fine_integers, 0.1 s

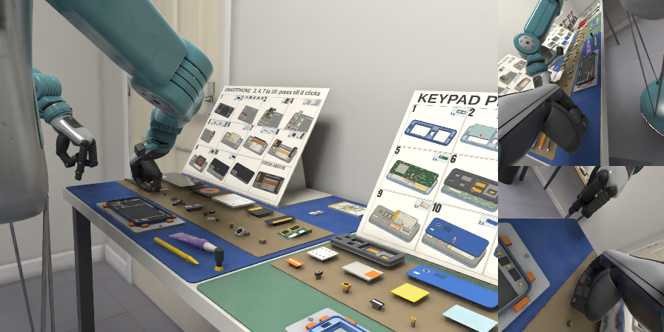R 418 197 -1, 19 5 -98, -19 98 1, 0, tips 17 36 106, 19 54 108, 6 43 71. L 275 267 44, 0 0 -100, -59 81 0, 0, tips 21 -44 80, 17 -48 124, 6 -44 75. Base. Camera 24 -680 252, 61 77 -19, 78 -62 4
41789,19661,-76,-2732,29344,443,0,1747,3562,10607,1877,5426,10786,631,4329,7081,27491,26705,4414,9762,-29858,-23,0,2146,-4419,8015,1724,-4787,12446,599,-4364,7480,0,0,0

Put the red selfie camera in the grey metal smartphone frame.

41786,19664,-77,-2732,29346,444,0,1756,3881,10475,1885,5129,10732,626,4323,6949,27493,26708,4413,9762,-29861,-26,0,2141,-4412,7993,1732,-4833,12510,654,-4395,7492,-7,-4,-1
